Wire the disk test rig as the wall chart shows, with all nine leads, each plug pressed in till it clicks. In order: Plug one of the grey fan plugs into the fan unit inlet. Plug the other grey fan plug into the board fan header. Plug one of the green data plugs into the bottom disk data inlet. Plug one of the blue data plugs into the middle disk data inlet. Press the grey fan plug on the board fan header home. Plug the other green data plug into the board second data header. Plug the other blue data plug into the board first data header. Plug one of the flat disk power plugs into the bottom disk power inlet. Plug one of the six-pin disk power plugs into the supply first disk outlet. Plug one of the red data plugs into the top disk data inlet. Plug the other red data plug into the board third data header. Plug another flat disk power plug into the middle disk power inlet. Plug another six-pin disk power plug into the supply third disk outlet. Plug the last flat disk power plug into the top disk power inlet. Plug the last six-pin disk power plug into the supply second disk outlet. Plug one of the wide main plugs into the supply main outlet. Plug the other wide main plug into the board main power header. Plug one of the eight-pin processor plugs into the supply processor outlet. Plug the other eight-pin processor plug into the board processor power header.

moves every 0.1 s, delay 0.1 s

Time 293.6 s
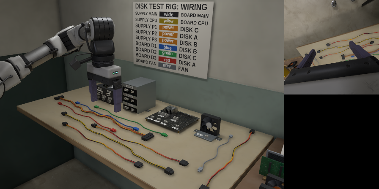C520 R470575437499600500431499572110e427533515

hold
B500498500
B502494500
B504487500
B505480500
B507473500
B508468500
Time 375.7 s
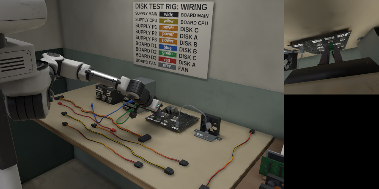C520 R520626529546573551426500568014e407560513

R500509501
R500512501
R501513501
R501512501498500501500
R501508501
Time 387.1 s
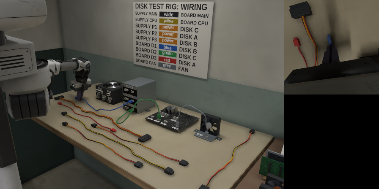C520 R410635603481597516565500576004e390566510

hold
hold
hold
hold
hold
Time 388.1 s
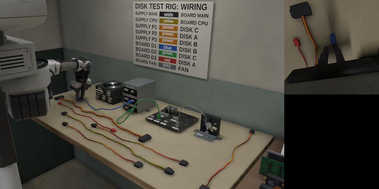C520 R410635603481597516565500576022e390566510

R500476499506501502500e484481494
R500470499514502506500
R501474497521502509500
R503480496528502511500
R503484495531501511500
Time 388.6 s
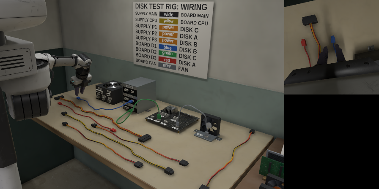C520 R410623603471586543568487572025e377555504

R504491495530500509500
R504497496525499507500
R503507498517499505500
R501513499509500503500
R500512500503500501500
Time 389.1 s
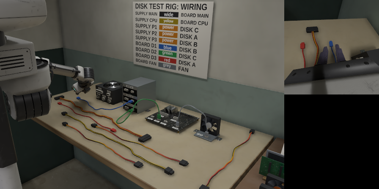C520 R412623601463561570570469564025e372555501

hold
hold
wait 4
R496504506497500503504
R492508513493500507500
R489513519490500510500
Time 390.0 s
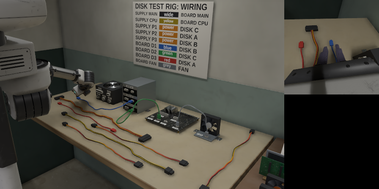C520 R410625602461561569571472565025e375557503

R488514520490500510500
R489515517491500509500e524508512
R492515512493500507500e520507509
R496512507
R498509503
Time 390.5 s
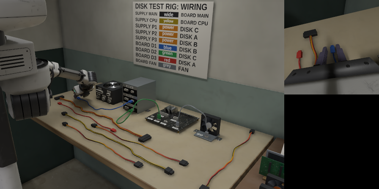C520 R406633610452564560573493567029e385561508

hold
R500502500
hold
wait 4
R500502500499500500471
hold
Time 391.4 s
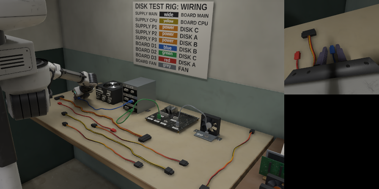C520 R405634611451564559574493567028e385561508

hold
hold
hold
hold
hold
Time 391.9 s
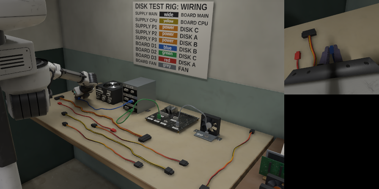C520 R405634611451564559573494568014e385561508

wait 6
R501489500499499499500
R502475498497496497500
R506460493494492494500
R512456487491487491500
R523457478489483487500
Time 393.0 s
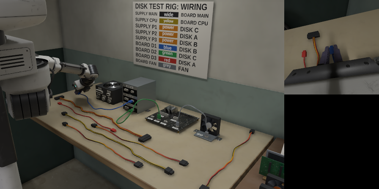C520 R408621608451572549566494575014e386555508

R533462470488481485500e516480503
R540468462488480483500e514482502
R545474458489479482500e512487502
R548480456490479481500e507493501
R549483455492480480500e501497501
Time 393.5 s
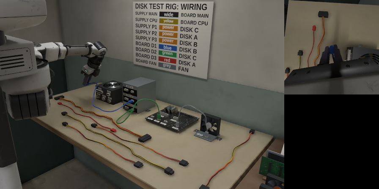C520 R427606590463591519536495593014e391548508

R550486454493480480500e495500498
R550488453494479480500e491502497
R550491452496479480500e488505497
R550492453498480479500e482509495
R550493453499480479500e481510494
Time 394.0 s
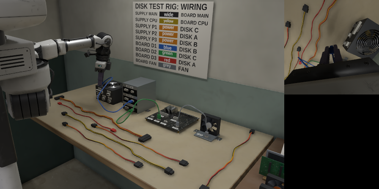C520 R451600567492600504501496600014e386549507

R550493454500479479500e480511493
R549495454502479479500e482513494
R549496454503479479500e483514494
R549498455505480479500e484513494
R549498456506480479500e490510496
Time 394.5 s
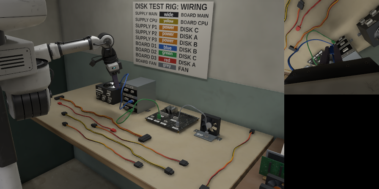C520 R475597544524596512465497594014e378554504

R549500457508479480500
R548502459509479481500
R548507464511479482500
R546515473512480483500
R541530494510484486500e531523514
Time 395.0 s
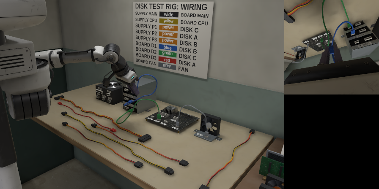C520 R498599526543581540433499575014e383559507

R534544514507489491500
R527549525e524532508
R521545524502498498500e521526505
R515533519
R509523513
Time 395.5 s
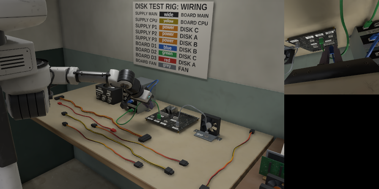C520 R512620534545574549426500567014e395572511

R504512507
hold
hold
hold
hold
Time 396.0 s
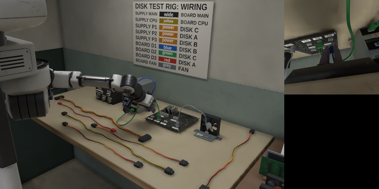C520 R513623535545574550426500568014e396574511

hold
hold
hold
hold
hold
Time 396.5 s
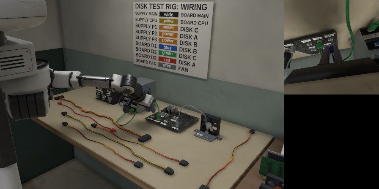C520 R513623535545574550426500568014e396574511

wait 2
R500506500499500500500
R500511500
R500512500499501500500
R500509500
R500508500
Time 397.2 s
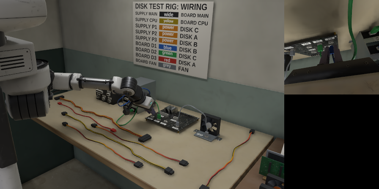C520 R513627535546575548427501568014e396576510

R500508500
R500508501
R500510501e502500500
R500511501e502501500
R500513502
